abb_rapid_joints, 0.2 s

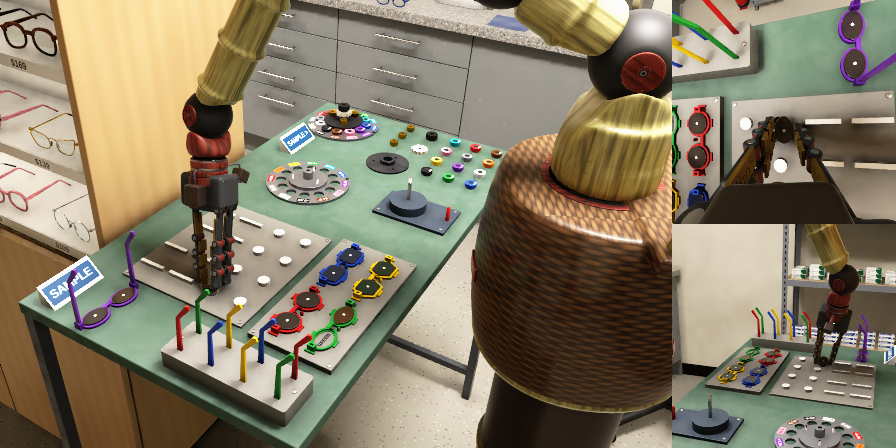R joints 8 61 -1 92 34 37 -101, 659 12 22, -4 35 -94, 89 -40 -19, 29. Torso joints 414. Base. Camera 378 920 754, 6 -83 -55, -100 -9 3
MoveAbsJ [7.6,61.3,-0.6,91.9,34.2,37.4,-100.9], vmax, fine, tool0;
g_MoveTo 29.4;
Set_torso [413.8];
Set_base [0.0,0.0,0.0];

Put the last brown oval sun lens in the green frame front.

MoveAbsJ [7.6,60.4,-0.6,92.4,33.8,37.8,-100.5], vmax, fine, tool0;
g_MoveTo 24.8;
